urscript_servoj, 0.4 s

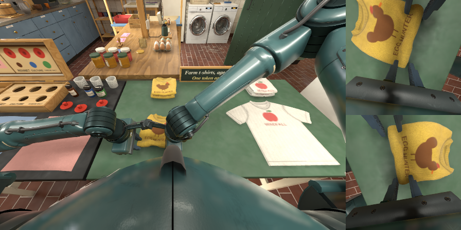R joints 111 8 -123 126 -108 50 32, 317 15 33, 20 18 -96, 98 -1 21, 28. L joints 60 55 -79 140 58 -83 -7, 317 140 28, 20 -17 -97, -98 -1 -20, 28. Torso joints 353. Base. Head 0 50. Camera 106 0 457, 64 0 -77, 0 -100 0
servoj([1.9429, 0.1362, -2.1539, 2.1919, -1.8861, 0.8686, 0.5648]) # right
rq_move(189) # right
servoj([1.0431, 0.9531, -1.3733, 2.4480, 1.0156, -1.4541, -0.1239]) # left
rq_move(191) # left
set_torso([0.353])
set_base([0.000, 0.000, 0.0000])
set_head([-0.0009, 0.8720])

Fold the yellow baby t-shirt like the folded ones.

servoj([1.9207, 0.1303, -2.1672, 2.1834, -1.9164, 0.8671, 0.5779]) # right
servoj([1.0252, 0.9526, -1.3854, 2.4381, 0.9892, -1.4403, -0.1281]) # left
